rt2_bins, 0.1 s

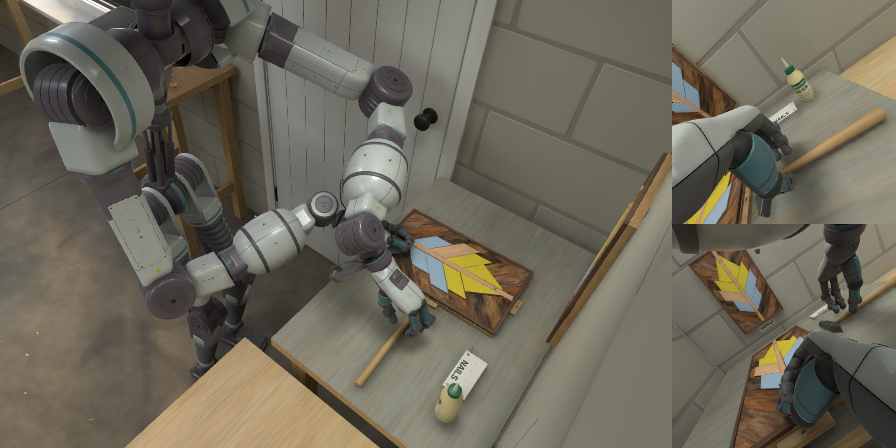R 608 167 890, 67 62 -40, 70 -71 7, 0, tips 25 51 133, 28 65 135, 9 56 81. L 685 -100 897, 13 5 -99, -98 19 -12, 30, tips 21 -33 153, 34 -83 154, 9 -84 154. Base. Camera 787 -750 1897, -27 63 -73, 90 43 3

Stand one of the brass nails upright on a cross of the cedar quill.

0 128 128 128 128 128 128 255 128 128 128 128 128 128 128 128 128 128 128 125 128 128 128 189 128 128 128 128 128 128 128 128 128 128 128 128
